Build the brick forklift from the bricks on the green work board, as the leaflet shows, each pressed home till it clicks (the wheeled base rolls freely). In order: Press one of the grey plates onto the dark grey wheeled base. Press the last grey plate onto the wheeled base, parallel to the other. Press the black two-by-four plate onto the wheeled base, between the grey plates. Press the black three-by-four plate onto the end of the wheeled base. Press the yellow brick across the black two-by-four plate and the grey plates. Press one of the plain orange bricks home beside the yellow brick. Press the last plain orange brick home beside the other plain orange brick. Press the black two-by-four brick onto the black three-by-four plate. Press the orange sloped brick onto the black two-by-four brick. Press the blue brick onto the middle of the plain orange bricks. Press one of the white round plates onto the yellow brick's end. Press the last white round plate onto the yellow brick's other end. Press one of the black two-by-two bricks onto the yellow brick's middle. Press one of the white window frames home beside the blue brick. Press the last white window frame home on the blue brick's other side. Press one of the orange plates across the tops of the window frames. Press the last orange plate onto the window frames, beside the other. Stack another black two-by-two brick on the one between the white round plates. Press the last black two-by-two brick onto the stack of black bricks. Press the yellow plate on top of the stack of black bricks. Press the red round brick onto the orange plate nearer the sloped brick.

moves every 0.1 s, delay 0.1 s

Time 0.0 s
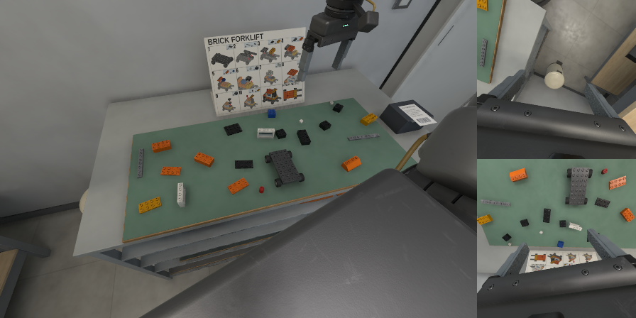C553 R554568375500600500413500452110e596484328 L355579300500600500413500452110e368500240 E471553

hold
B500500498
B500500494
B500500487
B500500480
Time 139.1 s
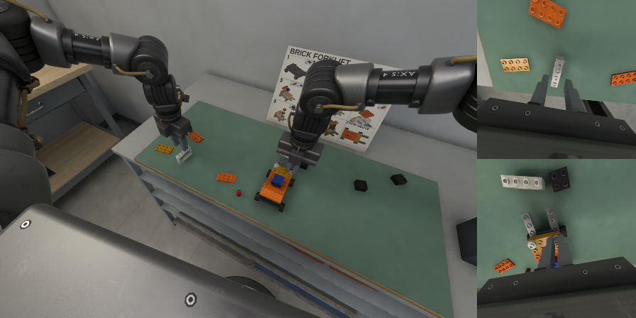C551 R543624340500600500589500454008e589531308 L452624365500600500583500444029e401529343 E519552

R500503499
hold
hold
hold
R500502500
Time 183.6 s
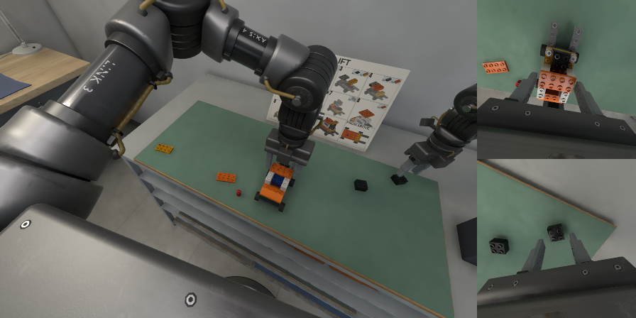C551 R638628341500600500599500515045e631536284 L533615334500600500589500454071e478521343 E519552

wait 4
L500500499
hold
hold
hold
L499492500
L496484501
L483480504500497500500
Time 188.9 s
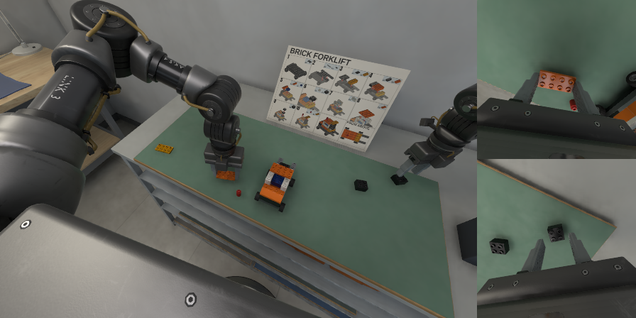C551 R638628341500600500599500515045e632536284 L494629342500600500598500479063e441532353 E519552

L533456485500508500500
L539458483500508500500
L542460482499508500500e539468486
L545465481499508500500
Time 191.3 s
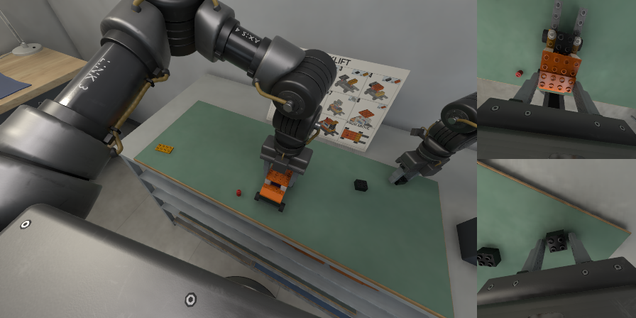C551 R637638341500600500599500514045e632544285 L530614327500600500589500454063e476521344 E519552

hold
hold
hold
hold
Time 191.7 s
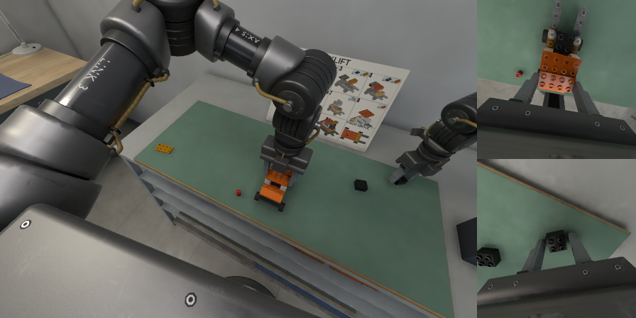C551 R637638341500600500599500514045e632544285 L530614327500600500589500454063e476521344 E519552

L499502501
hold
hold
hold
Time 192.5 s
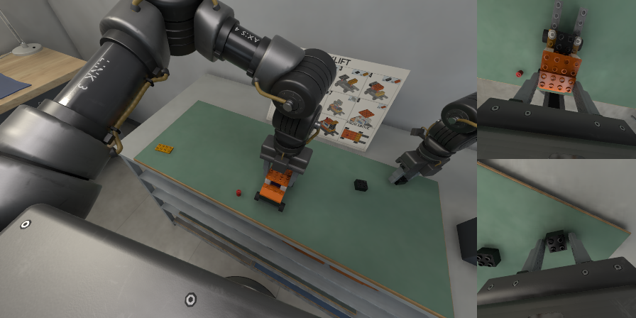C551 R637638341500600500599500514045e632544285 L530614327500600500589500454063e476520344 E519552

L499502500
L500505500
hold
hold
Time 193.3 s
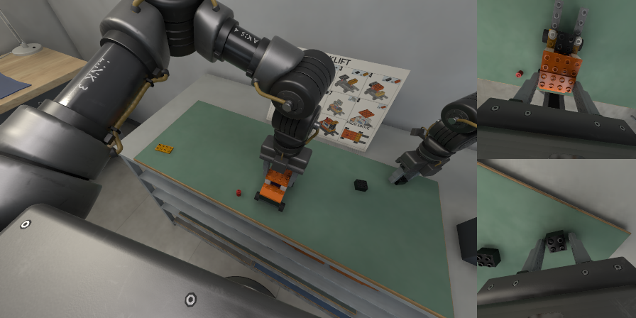C551 R637638341500600500599500514045e632544285 L530614327500600500589500454063e476521344 E519552

L499503500
L499505500
L499508500
L499509501
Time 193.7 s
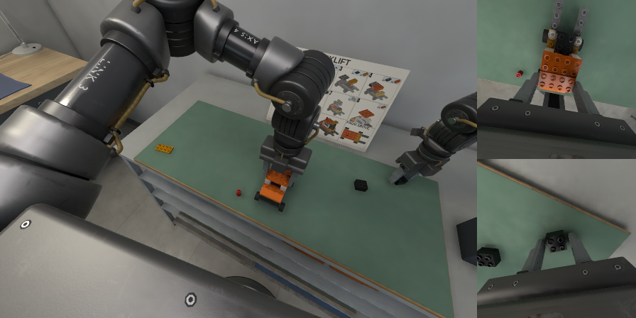C551 R637638341500600500599500514045e632544285 L530615327500600500589500454063e476521344 E519552

L500508501
hold
L499507500
hold
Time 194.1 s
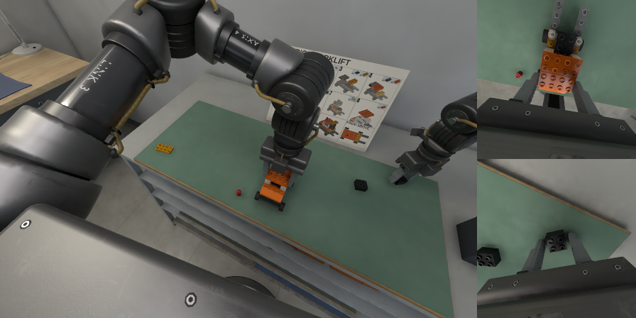C551 R637638341500600500599500514045e632544285 L530615327500600500589500454063e476522344 E519552

hold
hold
R500500501500500500460
R500500501500500500460 L500503501
R500500501500500500460 L500501501
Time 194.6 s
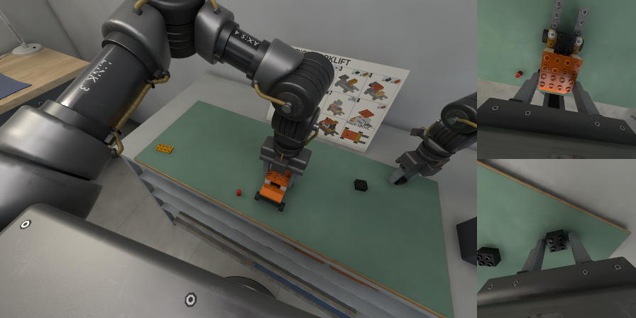C551 R637638341500600500599500514040e632544285 L530615327500600500589500454063e476522344 E519552

R500500501500500500460 L500500501
L499500500500499500510
L499500499500499500508
hold
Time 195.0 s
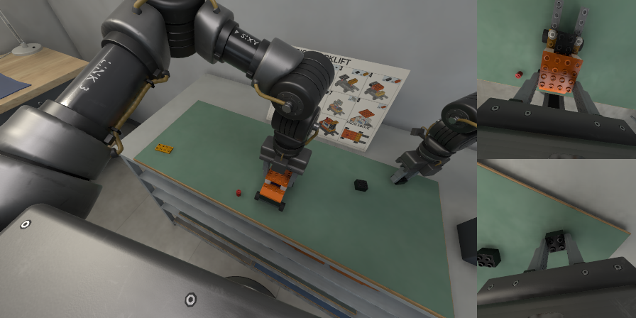C551 R637638341500600500599500514030e632543285 L529615327500600500589500455071e476521344 E519552

hold
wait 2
R497493500500501500500 L499492500e499490497
R491486500500502500500 L496483502500500500507e494484497
R478480500500505500500 L486475507500499500500
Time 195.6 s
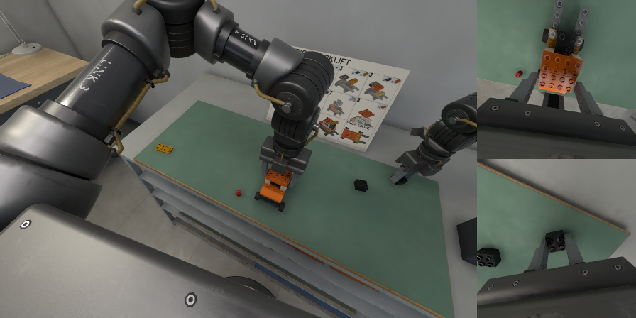C551 R636637341500600500599500513030e632542284 L529614327500600500589500455071e475518343 E519552

R465479499500508500500 L473476512500498500500
R452478500500509500500 L459486520500498500500
R445478501499509500500 L450499525500498500500
R442481501499509500500 L446508528500498500500
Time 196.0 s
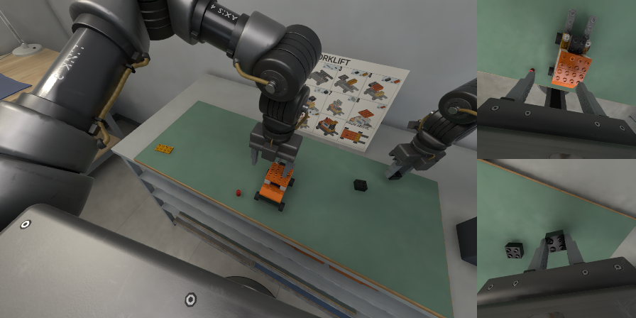C551 R623629341500600501600500503030e631537285 L518607333500600500590500457078e460515347 E519552

R442482501500509500500e483482512 L445511528500498500500
R442483500500509500500e480482514 L445511527500498500500
R442483500500509501500e475479516 L446510526500497501500
R442483500499510501500e473481516 L446510526
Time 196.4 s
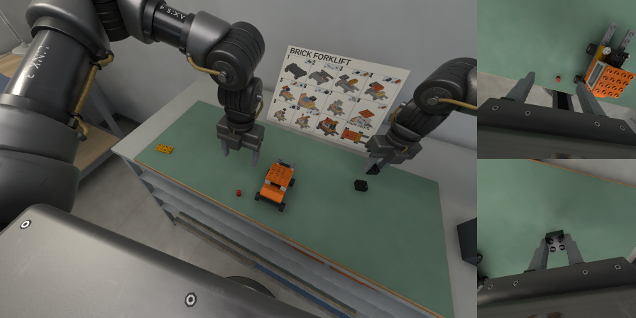C551 R598621342500600500599500489030e623531290 L495611344500600500591500460078e438518349 E519552

R443483500500509500500e471483517 L446511526500498500500e448507496
R442483500500509500500e470487517 L446511527500498500500
R442484501500509500500e466483516 L446510526500497500500
R442484500499510501500e463483516 L446510527
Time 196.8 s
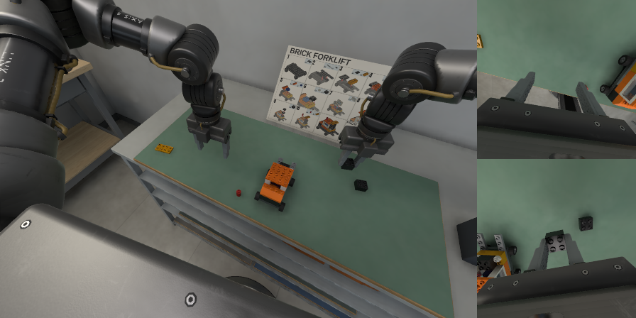C551 R579615342500600501598500479030e612524296 L477615353500600500592500462078e419521347 E519552

R442484500499509501500 L446510527501498500500
R442485500500509500500e460487514 L447510527501498500500
R442486500500509500500e455485513 L446511526500497501500
R445490500500509500500e457489511 L446511526500497501500
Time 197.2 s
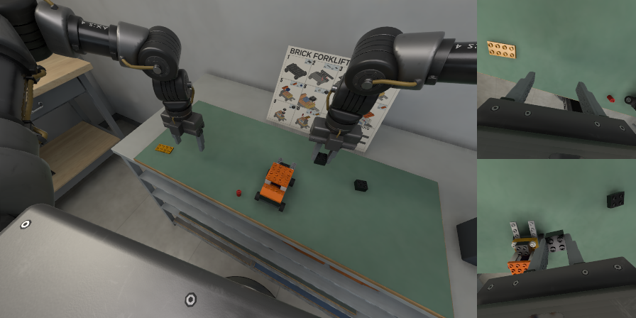C551 R556609342500600500594500467030e596519302 L456619363501600500594499465078e402526342 E519552

R451495500500509500500e463497510 L447512526
R464503500500508500500 L451514524501498500500
R477507501500506501500 L458516521500498500500
R490507500500504501500 L470517515500498500500
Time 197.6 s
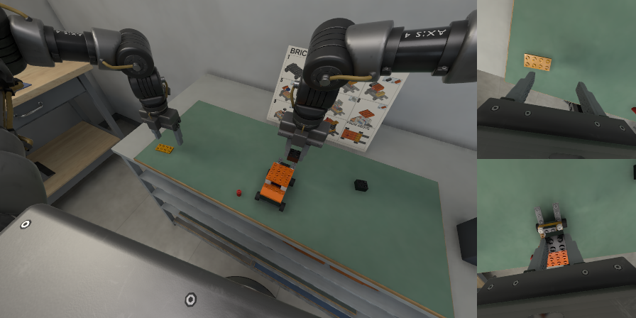C551 R539609342500600500590500456030e584519305 L435625374501600500595499468078e392531338 E519552

R497503500 L483516509500498501500
L493510504
hold
L500500500501500500500
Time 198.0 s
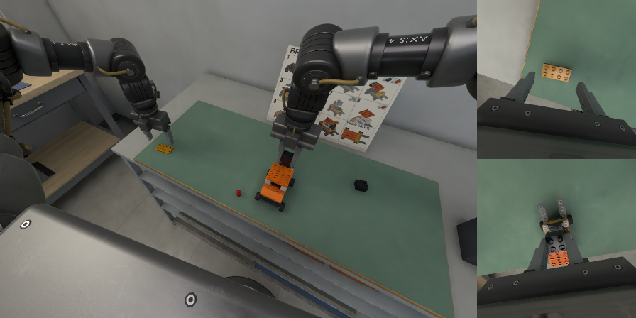C551 R537609342500600500589500454030e583520306 L430629376500600499595500470078e391533338 E519552

hold
hold
R501502501
R501505501
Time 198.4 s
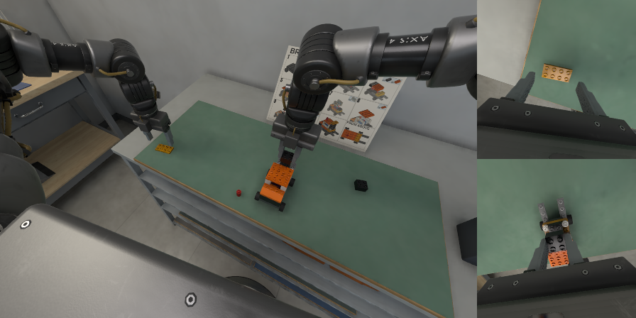C551 R537610342500600500589500454030e583520306 L430629376500600500595500470078e390533338 E519552

R501511500
R500515500
R500517500
R500515500
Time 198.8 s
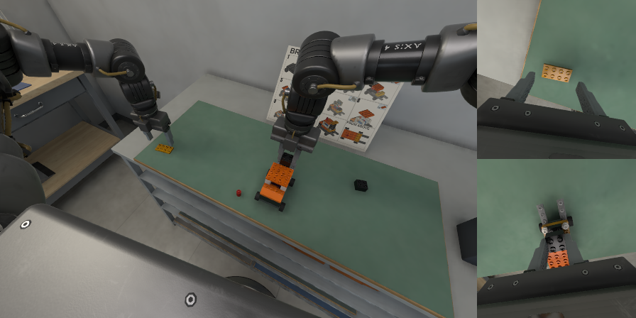C551 R538614342500600500589500454030e583523307 L430629376500600500595500470078e390533338 E519552

R500509499
R499504498
hold
R499501499
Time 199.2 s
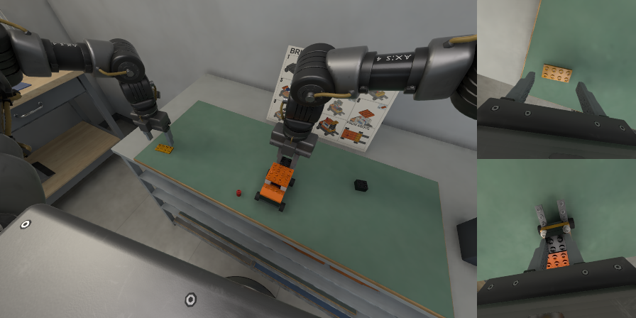C551 R537617342500600500589500454030e583525307 L430629376500600500595500470078e390533338 E519552

hold
hold
R500501501
R500503500
hold
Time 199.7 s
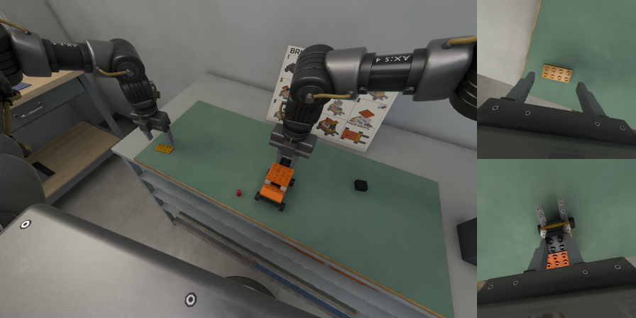C551 R537618342500600500589500454030e583526308 L430629376500600500595500470078e390533338 E519552

hold
hold
hold
R501499500
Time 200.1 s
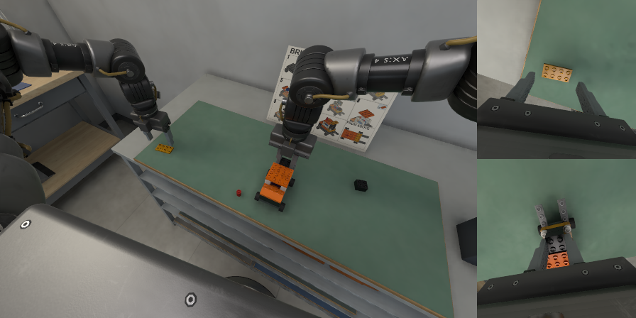C551 R537618342500600500589500454030e583526308 L430629376500600500595500470078e390533338 E519552

R501498500
R501497500
hold
R500499499
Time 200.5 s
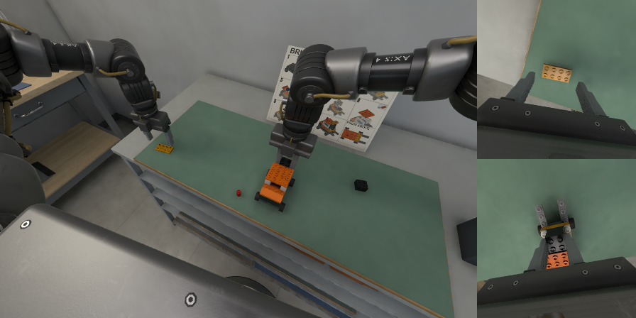C551 R537617342500600500589500454030e583525307 L430629376500600500595500470078e390533338 E519552

hold
R500502499
R500503499
R500503499
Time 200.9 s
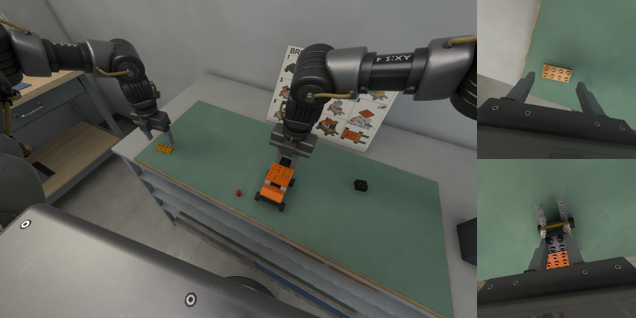C551 R537618341500600500589500454030e583526308 L430629376500600500595500470078e390533338 E519552

hold
R500501500
hold
hold
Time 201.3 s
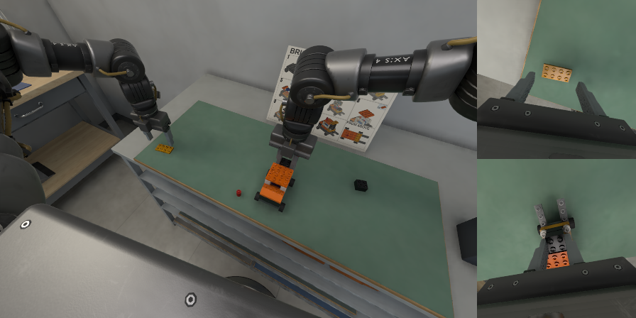C551 R537618341500600500589500454030e583526308 L430629376500600500595500470078e390533338 E519552

hold
R500503500
R500506500
R500508500
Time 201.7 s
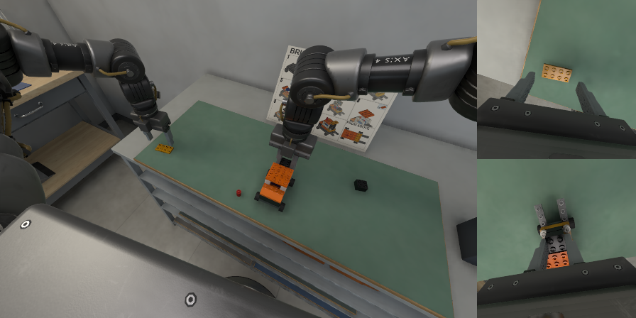C551 R537618342500600500589500454030e584526308 L430629376500600500595500470078e390533338 E519552

R500510500
R500511500499500499500
hold
hold
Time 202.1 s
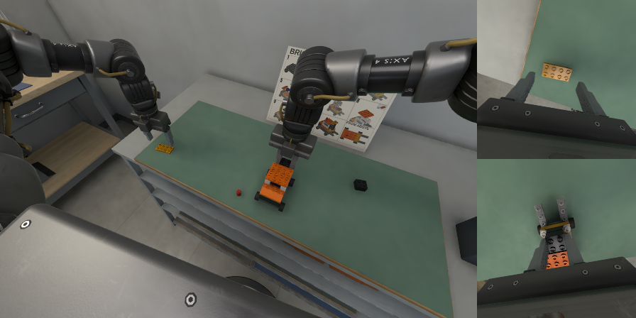C551 R537618342500600500589500454030e583526309 L430629377500600500595500470078e390534338 E519552

hold
hold
R501505501
R501500501500500500500
